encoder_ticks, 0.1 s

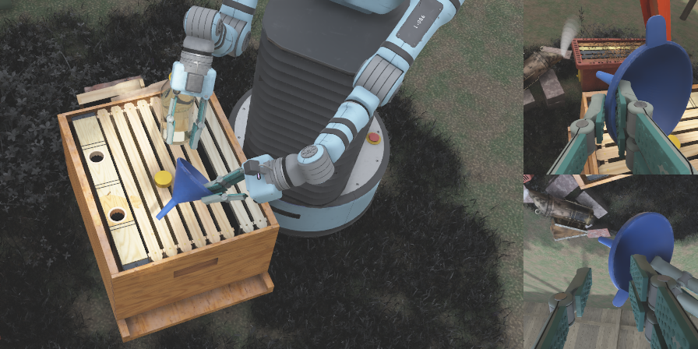R joints 34 0 109 9 -101 -21, 544 -181 755, 65 14 -74, -38 91 -16, 36. L joints 57 -13 30 48 -58 121, 608 -86 691, 36 -78 -51, -83 -51 20, 9. Torso joints 113. Camera 1359 176 1909, -57 -12 -82, -37 92 12
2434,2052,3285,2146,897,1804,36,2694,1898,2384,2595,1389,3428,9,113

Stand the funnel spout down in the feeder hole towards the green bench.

2434,2052,3285,2146,897,1804,36,2694,1898,2384,2597,1389,3426,0,113
